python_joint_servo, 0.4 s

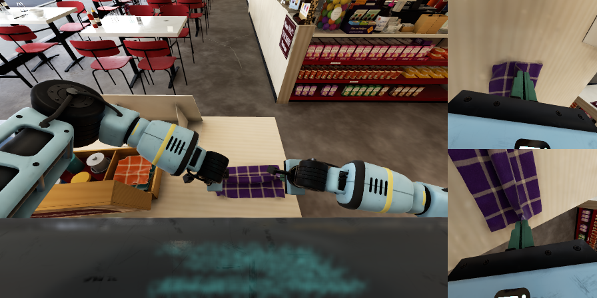R joints 59 54 -81 122 30 -73 -14, 410 -232 61, 46 -1 -89, 89 -2 46, 2. L joints 99 10 -124 105 -125 63 20, 410 27 60, 36 0 -93, 93 -1 36, 2. Torso joints 506. Base. Head 0 52. Camera 104 0 625, 62 0 -78, 0 -100 0
right.servo_j([1.028, 0.938, -1.419, 2.130, 0.515, -1.280, -0.247])
right.gripper.move(0.002)
left.servo_j([1.727, 0.175, -2.163, 1.835, -2.179, 1.099, 0.350])
left.gripper.move(0.002)
torso.move(0.506)
base.move(0.000, 0.000, 0.000)
head.move(-0.002, 0.899)

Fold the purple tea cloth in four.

right.servo_j([0.945, 0.950, -1.455, 2.155, 0.358, -1.253, -0.172])
right.gripper.move(0.000)
left.servo_j([1.678, 0.148, -2.208, 1.872, -2.298, 1.131, 0.472])
head.move(-0.004, 0.899)
